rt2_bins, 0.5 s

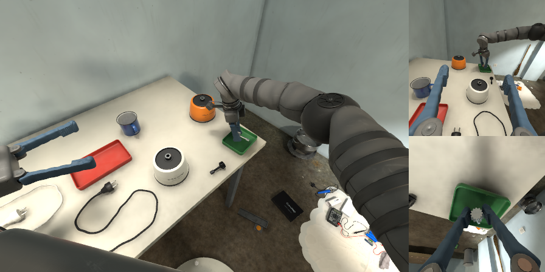R 630 -17 41, -1 -26 -96, 100 0 -1, 25. L 299 364 288, 77 -62 -16, -63 -78 -3, 124. Camera 96 16 624, 64 14 -75, 21 -98 0

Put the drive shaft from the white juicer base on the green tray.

0 128 128 120 128 126 128 255 128 128 128 128 128 128 0
